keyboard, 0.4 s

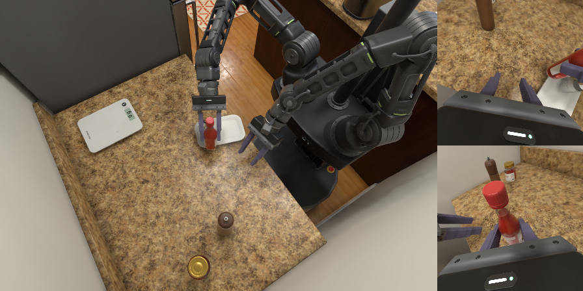R -30 845 420, 3 62 -78, -100 -1 -4, 46. L 102 888 366, -42 83 -37, -65 1 76, 51. Camera 958, 0 91 42, 100 0 0

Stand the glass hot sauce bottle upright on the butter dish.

R> d60 f7 w60 q8 x12
